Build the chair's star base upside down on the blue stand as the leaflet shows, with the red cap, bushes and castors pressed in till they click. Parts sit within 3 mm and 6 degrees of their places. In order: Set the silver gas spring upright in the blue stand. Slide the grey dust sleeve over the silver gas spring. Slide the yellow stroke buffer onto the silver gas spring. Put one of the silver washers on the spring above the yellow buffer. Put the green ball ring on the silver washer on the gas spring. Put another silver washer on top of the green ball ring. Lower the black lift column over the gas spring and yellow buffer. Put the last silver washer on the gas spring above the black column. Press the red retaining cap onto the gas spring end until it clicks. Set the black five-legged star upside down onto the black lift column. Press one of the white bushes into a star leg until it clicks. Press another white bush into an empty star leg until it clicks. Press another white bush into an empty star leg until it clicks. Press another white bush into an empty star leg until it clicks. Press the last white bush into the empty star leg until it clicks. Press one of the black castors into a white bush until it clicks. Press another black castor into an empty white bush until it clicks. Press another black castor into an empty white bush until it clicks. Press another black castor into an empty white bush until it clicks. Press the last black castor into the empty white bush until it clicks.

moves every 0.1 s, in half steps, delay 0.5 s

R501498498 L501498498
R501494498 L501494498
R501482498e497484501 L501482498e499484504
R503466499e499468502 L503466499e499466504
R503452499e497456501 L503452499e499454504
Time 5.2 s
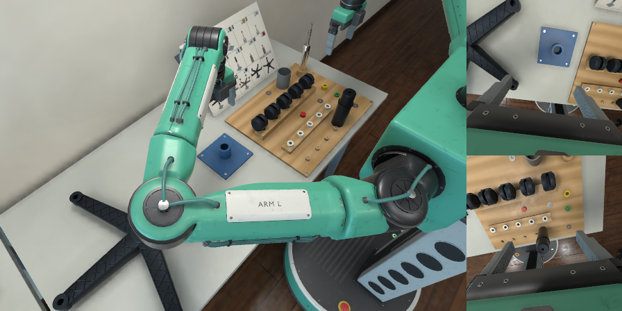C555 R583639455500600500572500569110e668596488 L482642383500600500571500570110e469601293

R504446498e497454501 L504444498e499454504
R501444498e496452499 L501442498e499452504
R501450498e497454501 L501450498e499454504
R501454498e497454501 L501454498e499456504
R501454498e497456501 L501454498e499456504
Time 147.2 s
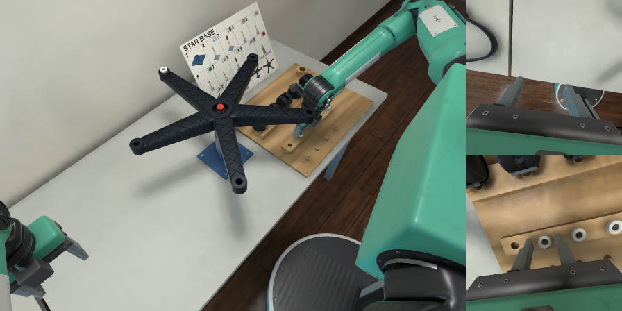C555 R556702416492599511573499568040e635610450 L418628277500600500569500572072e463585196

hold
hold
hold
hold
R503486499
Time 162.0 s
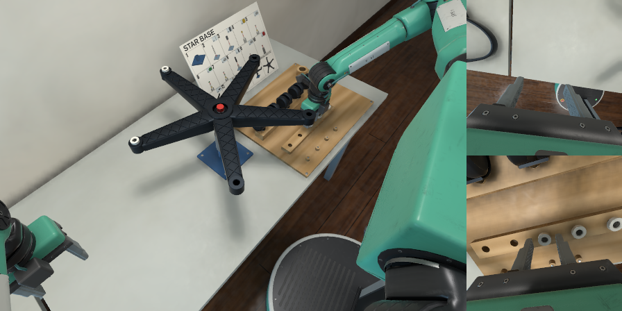C555 R567703427501600501573498568040e646605447 L418628277500600500569500572072e463584196

R503498499
hold
hold
hold
R501486498
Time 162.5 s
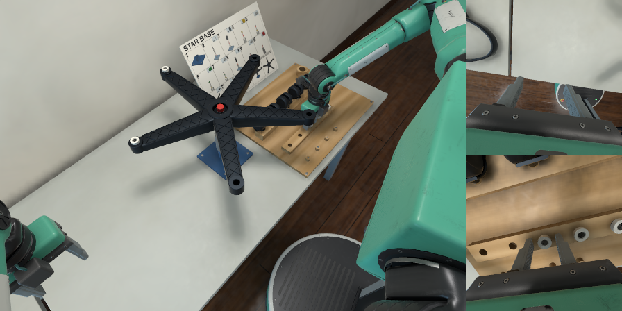C555 R567704426501600501573499568027e646605447 L419628277500600500569500572072e463584196

R501474498
R501464498
R503458499
R500446500500498500500
R501432498500494500500
R503412499500492500500
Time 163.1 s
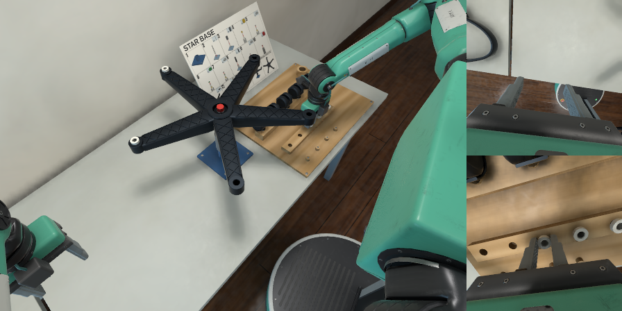C555 R567702426501600501574499568023e647604447 L418628277500600500569500572072e463584196

R501396498500492500500
R501388498500490500500
R498386496500490500500
R492390487500490500500
R484392477501490498500
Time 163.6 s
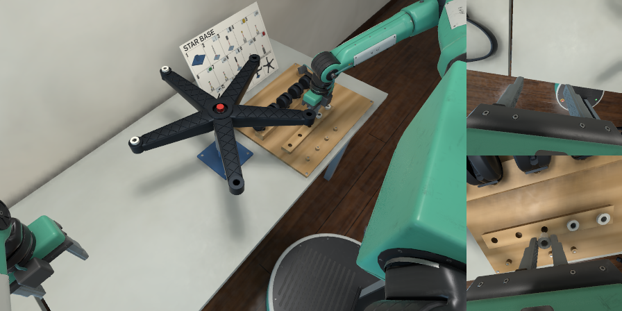C555 R567688426501600501572499570023e653601445 L419628277500600500569500572072e463584196

R472402462501490498500e453482519 Le498502503
R461410447500490500500e433478525
R449426432500490500500e408476530
R444444422498490499500
R439460416500490500500
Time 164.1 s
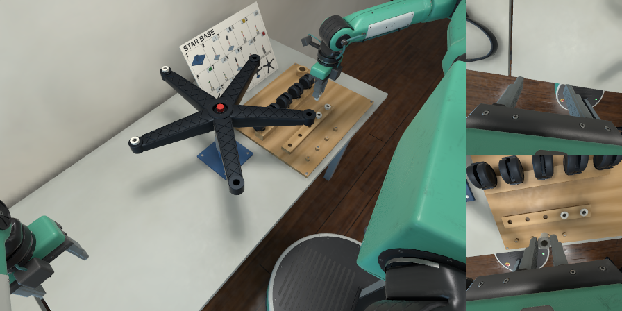C555 R567661425500600501566499575023e657597443 L419628277500600500569500572072e463584196

R437474414500492500500
R435480411500492500500e365476511
R435482411499490502500e364472498
R434484408499490502500
R433484409499490502500
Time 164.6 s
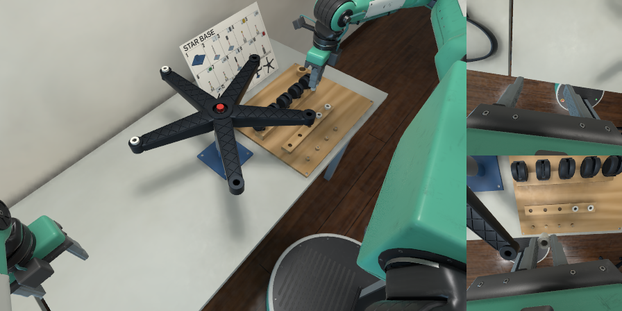C555 R555640411501600501559498581023e638592450 L419628277500600500569500572072e463584196

R435484411500490500500
R436484412500490500500e374478462
R436484412499490502500e381478452
R436482412499490502500e389480447
R435482411499490502500e391486439
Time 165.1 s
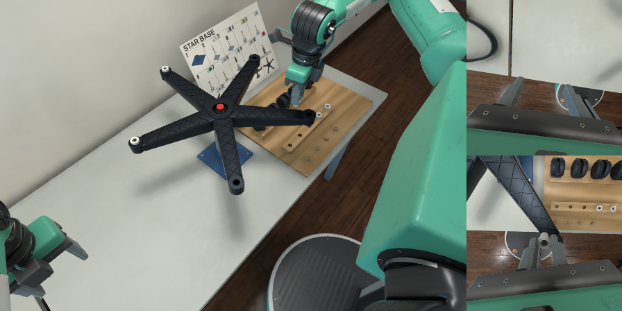C555 R537634388500600502552498585023e603585451 L418628277500600500569500572072e463584196

R435486411499490502500e399486435
R435492411500490500500
R437500414500490500500
R441518419499490502500
R450536431499492502500
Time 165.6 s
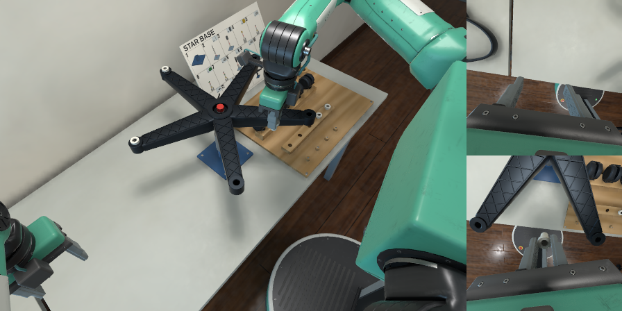C555 R517630361500600502543498590023e564579437 L418628276500600500569500572072e463584196

R468546454499494502500
R488546482501496503500
R501530498
R503510502499498502500
hold
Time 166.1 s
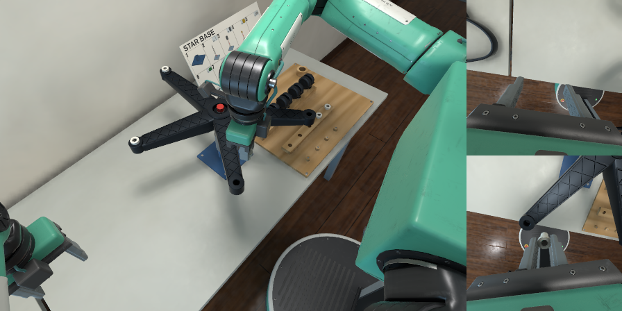C555 R501630341501600502535498594023e544578421 L418628276500600500569500572072e463584196

hold
hold
hold
R506498502
hold
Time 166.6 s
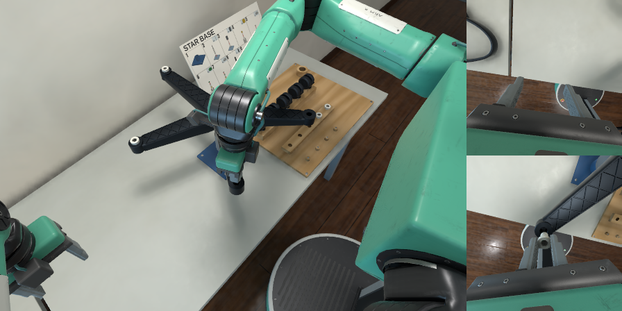C555 R497639334500600502532499595023e539583416 L419628277500600500569500572072e463584196

hold
hold
R499504502501500498500
R496508502
R497514501
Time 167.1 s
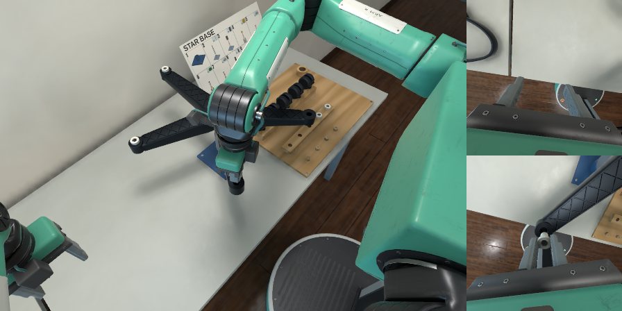C555 R497639334500600502532499595023e539583416 L418628276500600500569500572072e463584196

R500518500502500501500
R502520501
R504522501
R503524499502500501500
R503526499
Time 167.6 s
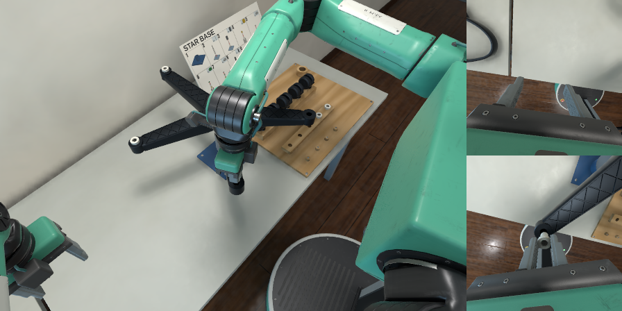C555 R496640335501600502532498595023e538584416 L418628276500600500569500572072e463584196

R503528499504502501500
R503528499509502501500
R503532502511500502500e486500481
R502538504511500502500
R503536499
